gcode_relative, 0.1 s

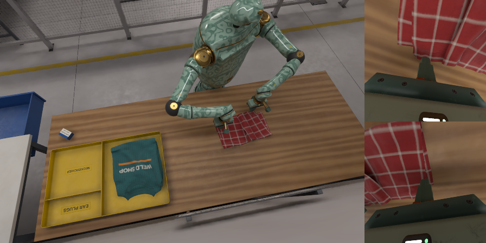R 389 -297 55, 1 1 -100, -38 -93 -2, 0. L 422 -38 42, 0 -1 -100, -36 -93 1, 0. Base. Camera 621 -756 1137, -35 24 -91, 61 79 -3

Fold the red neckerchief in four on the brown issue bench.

T1 G91 G1 X-2.2 Y-1.3 Z-9.3
T2 G91 G1 X-0.2 Y0.1 Z-5.6
